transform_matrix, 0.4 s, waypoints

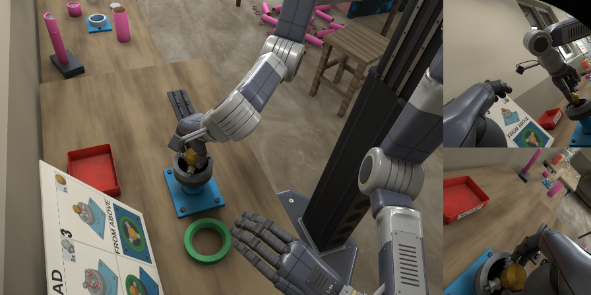R 429 -6 137, 1 0 -100, 26 -97 0, 43, tips 15 18 125, 24 76 126, 7 75 125, -10 40 66, -22 39 60. L 387 281 205, 32 -69 -65, -44 51 -74, 96, tips 15 26 114, 21 -121 115, 4 -121 116, -13 -121 112, -29 -118 92. Base. Camera 578 496 761, -26 -61 -75, -94 33 6
right matrix: 0.967 0.256 0.006 0.429 0.256 -0.967 0.004 -0.006 0.006 -0.002 -1.000 0.137; gripper: 0.043; thumb: 0.015 0.018 0.125; index: 0.024 0.076 0.126; middle: 0.007 0.075 0.125; ring: -0.010 0.040 0.066; little: -0.022 0.039 0.060
left matrix: -0.841 -0.438 0.317 0.387 -0.523 0.506 -0.686 0.281 0.140 -0.743 -0.655 0.205; gripper: 0.096; thumb: 0.015 0.026 0.114; index: 0.021 -0.121 0.115; middle: 0.004 -0.121 0.116; ring: -0.013 -0.121 0.112; little: -0.029 -0.118 0.092
base: 0.000 0.000 0.000

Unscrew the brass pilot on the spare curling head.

right matrix: 0.998 0.057 0.004 0.428 0.057 -0.998 0.002 -0.006 0.004 -0.002 -1.000 0.136; little: -0.021 0.039 0.060
left matrix: -0.841 -0.438 0.318 0.387 -0.523 0.506 -0.686 0.281 0.140 -0.743 -0.654 0.205; index: 0.022 -0.121 0.115
